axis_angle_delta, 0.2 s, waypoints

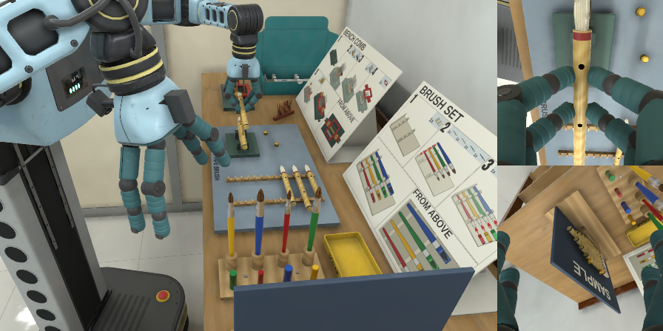R 409 -305 305, 26 0 -97, 33 94 9, 112, tips 19 -66 131, 19 66 131, -19 66 131, -19 -66 131. L 392 263 146, -3 -1 -100, 97 26 -3, 6, tips 19 12 129, 19 -11 129, -19 -11 130, -19 12 129. Base. Camera 532 -643 583, -11 81 -57, 99 14 2

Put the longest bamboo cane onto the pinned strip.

right position: 0.0 0.0 0.0; ring: 0.0 0.0 0.0
left position: 0.0 0.0 -1.0; rotation: -0.16 0.98 -0.09 0.1; gripper: 0.0; thumb: 0.0 -1.8 -0.9; index: 0.0 3.0 -2.0; middle: 0.0 3.2 -2.2; ring: 0.0 -3.2 -2.1
base: 0.0 0.0 0.0
